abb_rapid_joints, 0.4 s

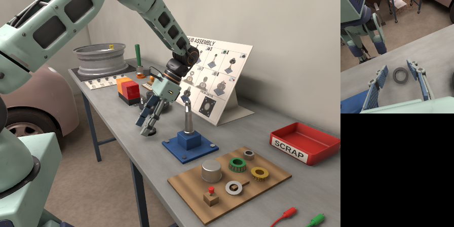R joints -29 51 10 83 10 79 24, 334 313 35, -59 -8 -80, -14 99 1, 66. Torso joints 352. Camera 301 -425 415, 16 89 -42, 98 -20 -6
MoveAbsJ [-29.0,51.3,9.9,83.0,9.9,78.7,24.3], vmax, fine, tool0;
g_MoveTo 66.2;
Set_torso [351.8];

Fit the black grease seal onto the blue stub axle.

MoveAbsJ [-36.4,33.7,6.3,104.0,3.3,51.4,31.2], vmax, fine, tool0;
